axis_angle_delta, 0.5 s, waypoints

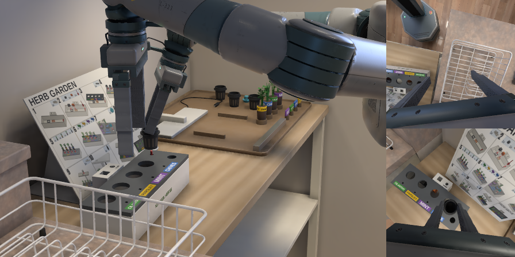R 664 -65 185, 36 7 -93, 22 -97 1, 41. L 624 400 331, 0 0 -100, 0 100 0, 128. Base. Camera 440 1409 697, 7 -94 -33, -100 -7 -2

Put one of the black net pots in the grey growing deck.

right position: 5.8 18.3 2.7; rotation: 0.45 -0.20 0.87 1.4; gripper: 3.8
left position: 0.0 0.0 0.0
base: 0.0 0.0 0.0
